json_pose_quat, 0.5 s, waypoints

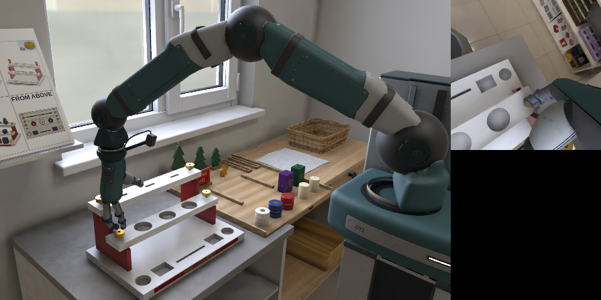R 283 -544 971, -56 -21 -80, 75 27 -60, 96, tips 15 -12 123, 24 101 126, 6 107 125. Base. Camera 763 197 1439, -70 -63 -35, -68 73 3
{"arm": {"position": [0.283, -0.544, 0.971], "rotation": [0.179, -0.542, -0.778, 0.262], "gripper": 0.096, "thumb": [0.015, -0.012, 0.123], "index": [0.024, 0.101, 0.126], "middle": [0.006, 0.107, 0.125]}, "base": [0.000, 0.000, 0.000]}

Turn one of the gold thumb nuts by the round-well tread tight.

{"arm": {"position": [0.310, -0.571, 0.962], "rotation": [0.047, -0.145, -0.937, 0.314], "thumb": [0.015, -0.012, 0.124], "index": [0.024, 0.105, 0.125]}}
